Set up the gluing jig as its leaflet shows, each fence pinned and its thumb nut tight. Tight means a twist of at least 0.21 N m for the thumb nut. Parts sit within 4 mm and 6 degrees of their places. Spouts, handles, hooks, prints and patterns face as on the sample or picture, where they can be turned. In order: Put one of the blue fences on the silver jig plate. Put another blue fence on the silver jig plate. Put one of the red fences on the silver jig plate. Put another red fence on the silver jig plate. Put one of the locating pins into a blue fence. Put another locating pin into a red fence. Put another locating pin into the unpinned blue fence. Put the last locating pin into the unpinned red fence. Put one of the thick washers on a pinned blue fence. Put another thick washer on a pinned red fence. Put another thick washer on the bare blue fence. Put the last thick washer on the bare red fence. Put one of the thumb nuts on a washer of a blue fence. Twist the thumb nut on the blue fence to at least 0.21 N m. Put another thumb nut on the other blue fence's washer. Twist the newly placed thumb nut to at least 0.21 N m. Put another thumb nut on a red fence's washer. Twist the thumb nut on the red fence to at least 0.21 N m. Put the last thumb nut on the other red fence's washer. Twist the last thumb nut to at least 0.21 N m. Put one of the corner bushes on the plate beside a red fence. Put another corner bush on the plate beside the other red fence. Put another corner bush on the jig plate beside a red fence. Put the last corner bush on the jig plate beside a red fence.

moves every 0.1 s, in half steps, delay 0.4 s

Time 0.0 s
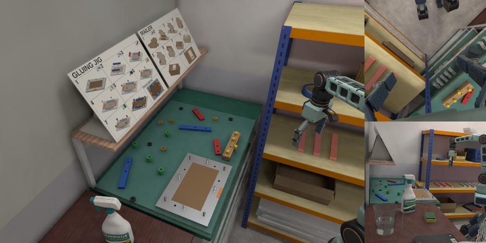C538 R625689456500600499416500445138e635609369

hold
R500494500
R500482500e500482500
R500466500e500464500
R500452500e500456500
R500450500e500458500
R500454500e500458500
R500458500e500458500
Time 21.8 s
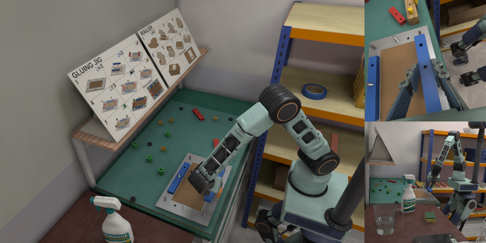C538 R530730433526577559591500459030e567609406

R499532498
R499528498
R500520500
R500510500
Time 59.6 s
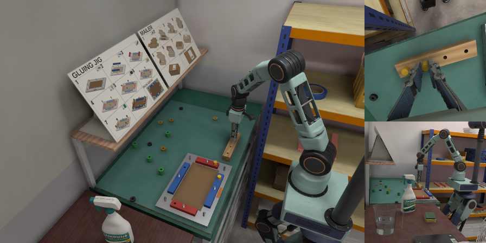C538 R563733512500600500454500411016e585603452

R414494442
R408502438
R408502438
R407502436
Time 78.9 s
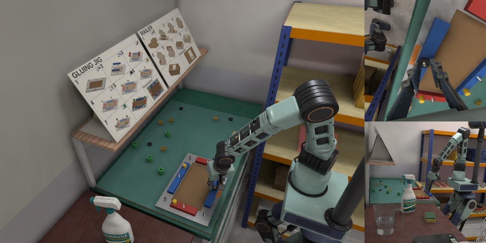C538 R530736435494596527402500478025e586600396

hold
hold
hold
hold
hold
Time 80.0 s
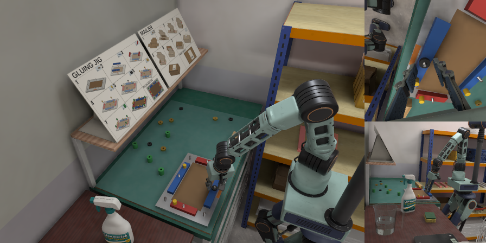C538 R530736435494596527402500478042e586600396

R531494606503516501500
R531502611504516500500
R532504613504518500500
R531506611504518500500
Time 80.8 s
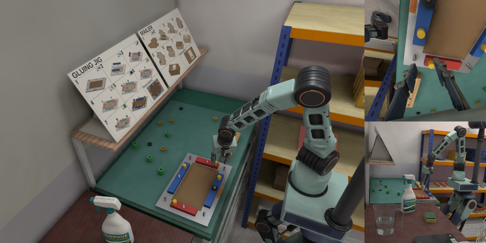C538 R539728467498596529400500495042e587597409

R531504611504516500500
R532504613504518500500
R530506609504516500500
R532504608504516500500
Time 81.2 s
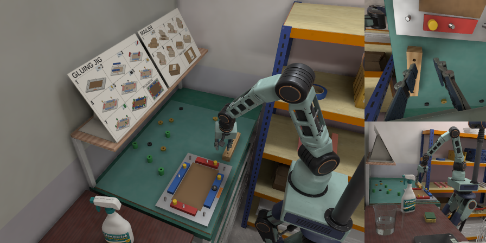C538 R546729492503595531400501508042e579600419

R531504611504516500500
R531504611504516498500
R531504611504516498500
R530504609504516500500
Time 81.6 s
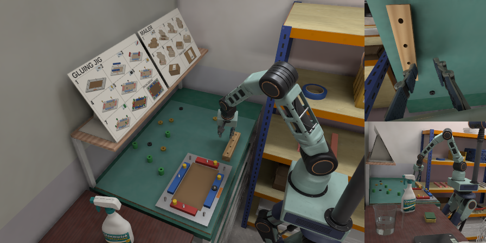C538 R552730516507594532402500521042e572605433

R533506610504516500500
R529506603504516500500
R524508590504514500500
R516512563503510501500
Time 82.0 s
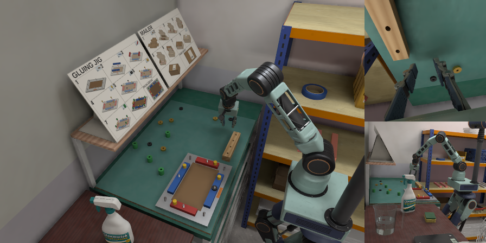C538 R559732540512594533406501533042e567613449

R511516535
R505510515502502499500
R500502504502500499500
hold
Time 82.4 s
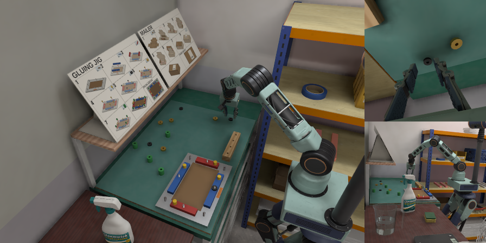C538 R565733563517593533410500544042e565623465

hold
hold
hold
R503520503
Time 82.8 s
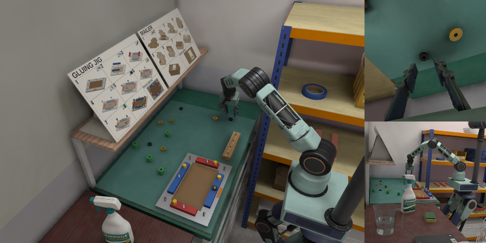C538 R566736567517593533411500546042e565627469

R506538508
R507544510
R503534507
R501518502
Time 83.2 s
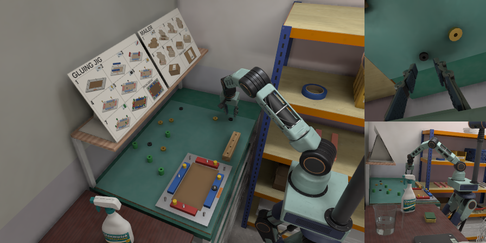C538 R566736567517593533411500546042e565627468

R500506500
hold
hold
R500500500500500500460
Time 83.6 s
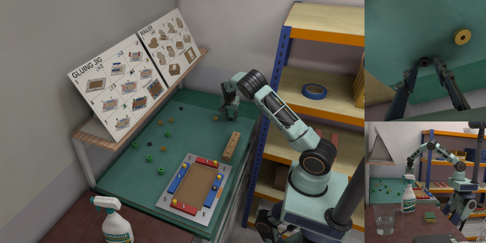C538 R567744569517593533411500546042e564631472

R500500500500500500460
R500500500500500500460
R500500500500500500467
hold
hold
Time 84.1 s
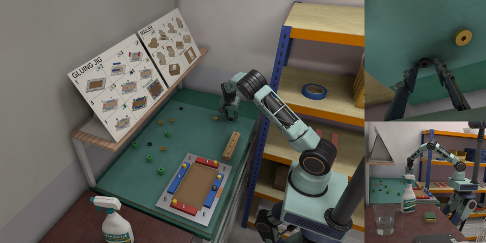C538 R567744569517593533411500546042e564631472

hold
hold
R495484489
R489470474500496500500
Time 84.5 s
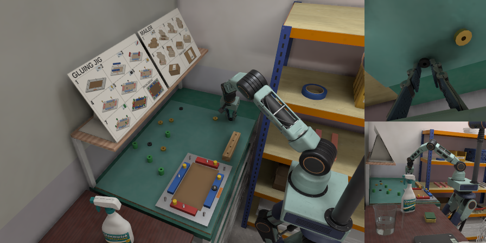C538 R567744569517593533411500546025e564631472

R474470446500492500500
R463476420500488500500e487458429
R453482403500486500500e486456419
R452484394499484498500
R452488394499482498500
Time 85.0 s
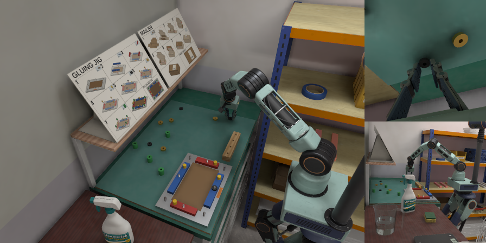C538 R566740565516593534410500544025e564628469

R452488394499484498500
R451488397497484499500
R449488393497484499500
R453488396500484500500
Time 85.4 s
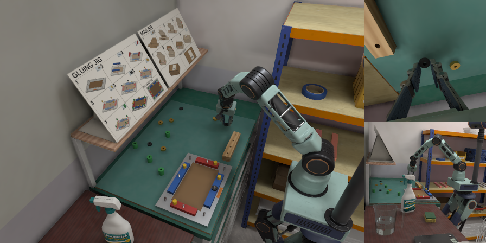C538 R556736544512593536406500533025e562619453

R452488394500484500500
R453488396497484499500
R451488397497482499500
R453488396499482498500
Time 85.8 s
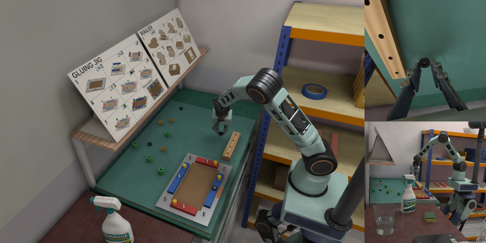C538 R546733521508593537402500521025e564611435

R453488396500484500500
R456490404498486501500
R459494415498486501500
R472504440499490498500
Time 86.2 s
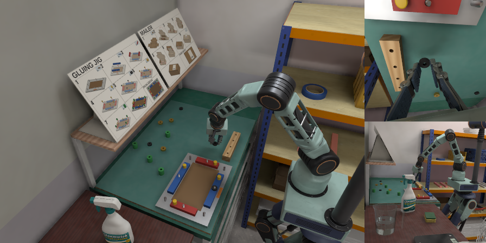C538 R535730498503593538400500508025e568606419

R483510461499494498500
R492508486498498501500
hold
R500502500
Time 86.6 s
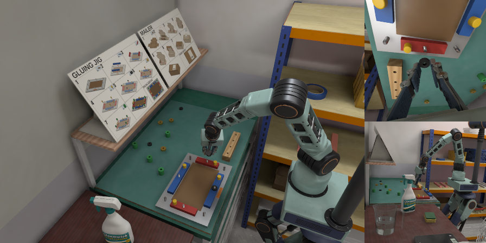C538 R526729478499592538400500497025e573605406

hold
R500500500
hold
R500504500
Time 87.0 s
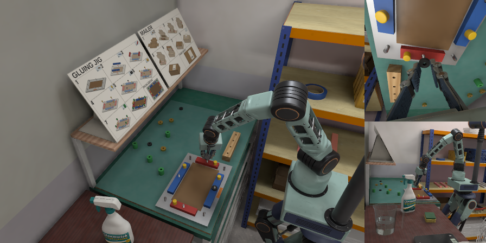C538 R525730475498593537400500496025e573605404

R500510500
R501516502
R501518502
R500518500
R499520498
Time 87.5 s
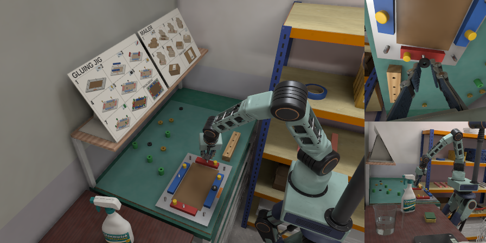C538 R525730475498593537400500496025e572605404

R500516500
hold
hold
R500502500500498500511
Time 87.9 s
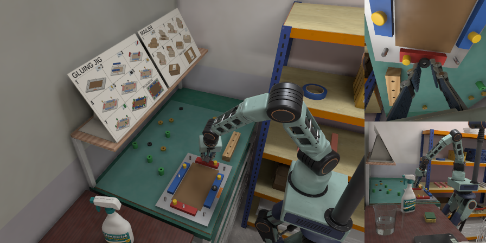C538 R525734475499593537400500496025e570607404

hold
R500502500500500500500
hold
hold
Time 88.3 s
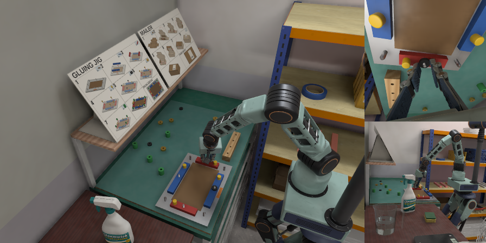C538 R525736475498593537400500496025e569608404

hold
R500484504500500500506
R498468516502498499500
R488470547504494500500
R480482579505490502500
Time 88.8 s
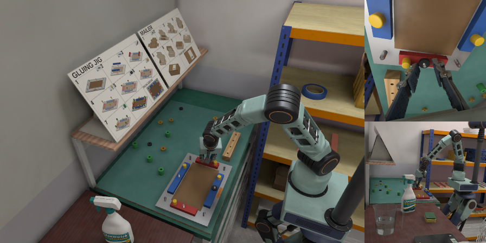C538 R525736475498593537400500495035e569608405

R474494601507488501500
R473498608509486500500
R473502608509486500500
R472502610510486502500
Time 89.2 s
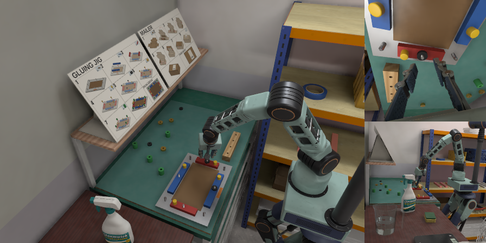C538 R524731480498592539400500493042e570607406

R472502610509486505500
R472502610509486505500
R473502610510486502500
R473502608510486502500
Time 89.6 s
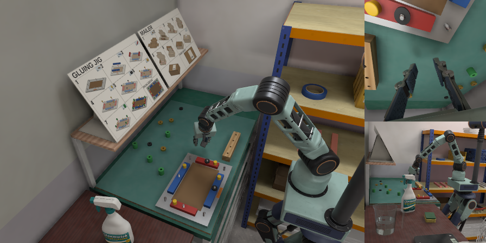C538 R518731502494590543401501484042e564610420

R472502610511484504500
R473502610509484505500
R473502610509486505500
R472500610509486505500
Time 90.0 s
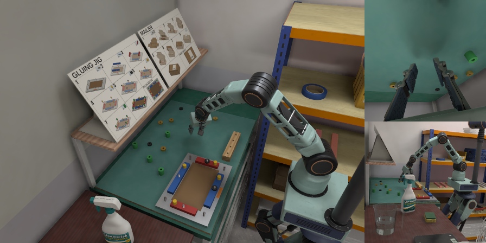C538 R512731526488587548403501474042e559615436

R471502609509486505500
R472502610509486505500
R473502608509484505500
R473502608509484505500
